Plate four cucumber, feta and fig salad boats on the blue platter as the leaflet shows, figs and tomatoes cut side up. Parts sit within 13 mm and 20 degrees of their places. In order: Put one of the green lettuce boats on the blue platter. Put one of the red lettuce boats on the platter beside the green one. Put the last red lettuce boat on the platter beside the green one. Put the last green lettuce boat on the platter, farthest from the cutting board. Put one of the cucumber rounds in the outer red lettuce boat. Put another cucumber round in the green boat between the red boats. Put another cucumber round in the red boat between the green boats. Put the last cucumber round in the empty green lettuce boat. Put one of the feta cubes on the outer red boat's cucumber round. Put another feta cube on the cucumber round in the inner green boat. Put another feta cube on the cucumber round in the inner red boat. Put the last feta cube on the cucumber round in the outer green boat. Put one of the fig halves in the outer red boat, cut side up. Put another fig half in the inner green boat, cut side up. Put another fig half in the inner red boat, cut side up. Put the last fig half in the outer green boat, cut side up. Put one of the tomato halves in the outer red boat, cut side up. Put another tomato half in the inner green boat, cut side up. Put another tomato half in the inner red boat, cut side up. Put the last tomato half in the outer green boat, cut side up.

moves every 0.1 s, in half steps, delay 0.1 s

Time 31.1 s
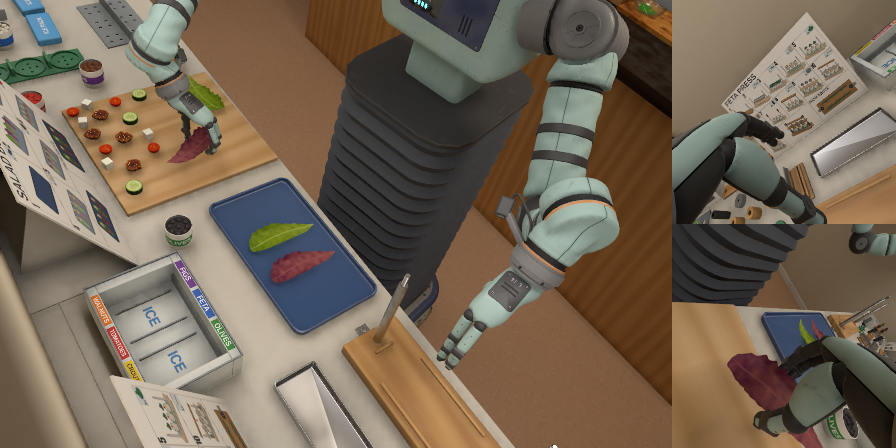C548 R468702470500600499594500467043t513509605i518564605m503565605e465638539 L570652345500600500568500573080t513510603i518411604m503410605e614658404

R534484471502414500500
R534490473500416500500
R532492473500416500500
R532494473500414502500
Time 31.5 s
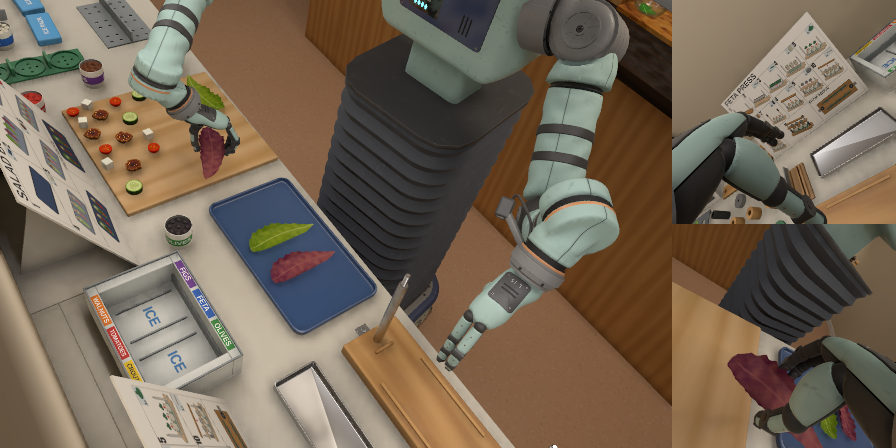C548 R475700463500600500595500531043t513510605i518565605m503565605e468637519 L570652344500600500568500573080t513510603i518411604m503410605e614659404

R532496473500414502500
R532496473500414502500
R532496473500414500500
R532498473500416500500
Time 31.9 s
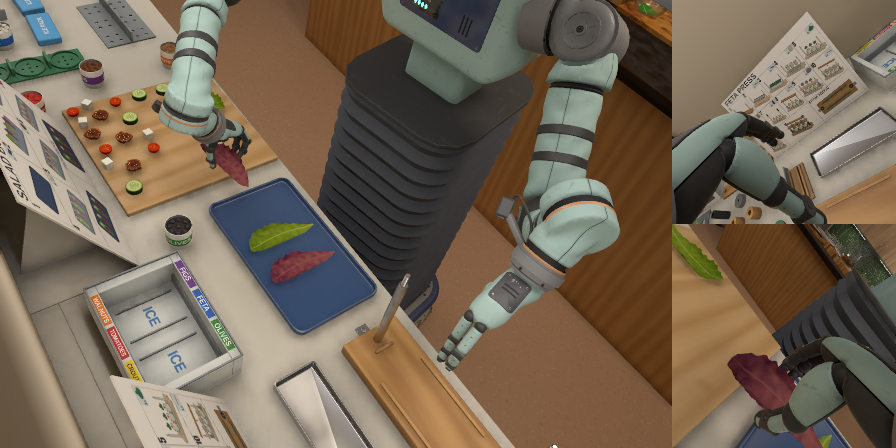C548 R481700458500600500563500578042t513510605i518565605m503565605e472636507 L570652344500600500568500573080t513510603i518411604m503410605e614659404

R534498473500416502500e534492444
R534500473500418502500e531486449
R536504470500418502500e531490453
R538510468500416500500e533498461
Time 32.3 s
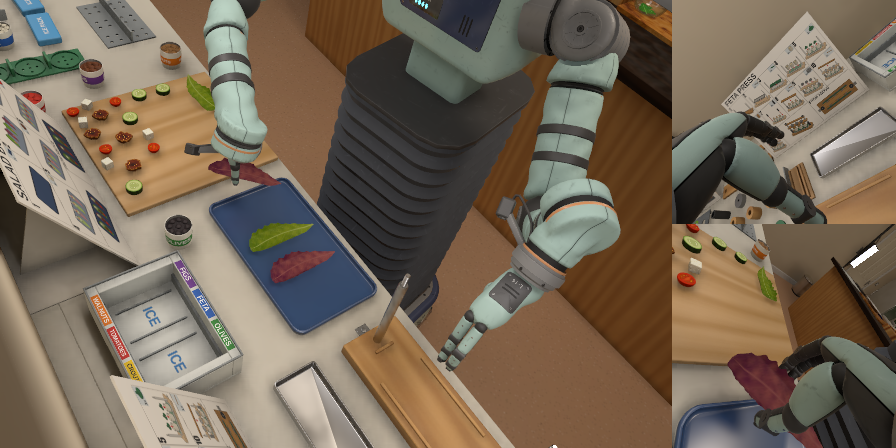C548 R489700450500600500494500600042t513510605i518565605m503565605e481634492 L570652344500600500568500573080t513510603i518411604m503410605e614659404

R533518475500424500500e531512475
R522530485500438500500e525532494
R511530494498458500500e519534505
R502514500498482500500e509520505
